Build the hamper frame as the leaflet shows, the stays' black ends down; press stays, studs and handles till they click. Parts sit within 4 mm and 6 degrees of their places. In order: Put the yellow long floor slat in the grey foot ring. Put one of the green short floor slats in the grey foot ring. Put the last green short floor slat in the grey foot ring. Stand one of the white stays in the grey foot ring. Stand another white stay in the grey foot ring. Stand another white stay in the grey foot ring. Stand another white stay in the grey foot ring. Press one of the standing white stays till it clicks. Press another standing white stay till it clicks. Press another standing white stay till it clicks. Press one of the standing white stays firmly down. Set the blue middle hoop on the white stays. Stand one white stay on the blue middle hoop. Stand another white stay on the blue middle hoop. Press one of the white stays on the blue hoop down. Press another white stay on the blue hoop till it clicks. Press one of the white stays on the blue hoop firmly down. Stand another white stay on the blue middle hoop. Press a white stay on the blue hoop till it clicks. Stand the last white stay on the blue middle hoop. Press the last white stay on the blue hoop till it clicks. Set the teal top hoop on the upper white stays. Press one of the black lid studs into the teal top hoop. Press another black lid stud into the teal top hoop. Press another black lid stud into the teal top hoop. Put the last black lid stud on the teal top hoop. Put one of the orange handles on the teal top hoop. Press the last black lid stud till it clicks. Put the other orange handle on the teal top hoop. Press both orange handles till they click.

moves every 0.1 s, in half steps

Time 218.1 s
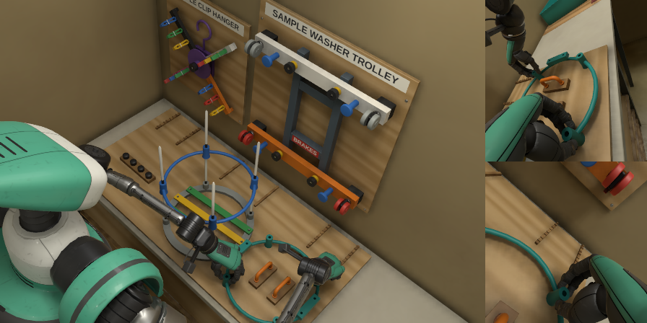C548 R575835445500600501565499576011t515534624i524562625m506558624r490540561l479539555e514774355 L509835443501600500402501519013t515468624i524440625m506441625r490460562l479461556e413776494

Rt501514495i498491497m500495498r500500497l500500498 Lm500508497l500500498
Lr500500497l500500498
Rt501515495i498490497r500501497l500501498
R500486500t501516495 L500486500r500499497l500499498
R499462498 L500462500
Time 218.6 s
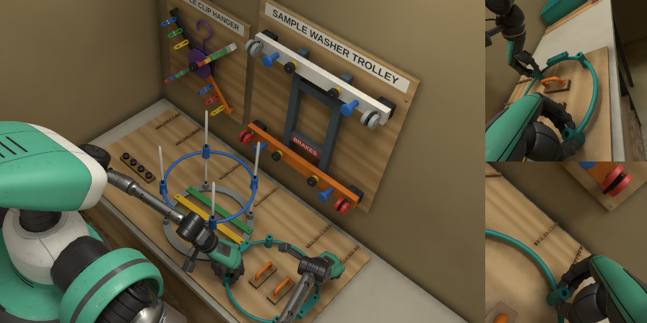C548 R574833445500600501565499576011t515534624i524562625m506558624r490541557l479540552e514774355 L509833443502600500402501519012t515468624i524441625m506442625r490459558l479460553e413775494

R500432500r499501499l500501499e515472486 L500432500e506472518
R498406501 L500408500t502486496r499499498l500499498e512462521
R498392501t501517494i498488496m500494498r500501499l500501499 L500392500498500501500t502485495i498507497e514458522
R499386498t501519493i498487495m500493497r500502499 L500386500t502483494i498508497m500509496r500499499e515456519
R499384498 L501384502t502480493i498509496m499510495r500498499e518454516
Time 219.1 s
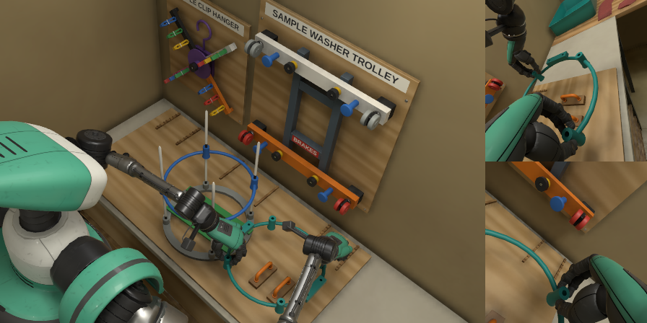C548 R574806444501600501565499576010t515534624i524562625m506557624r490542556l478542551e518765351 L509806443501600500402502519012t515469624i524441625m507442625r490458556l478459551e416766499

R500384500i498486495 L501384502e520452512
R498386501 L500384500t503479493e522452508
R498384501 L502382499i498509497e524448504
R497386500 L502384499e525446503
R497384500 L501384502
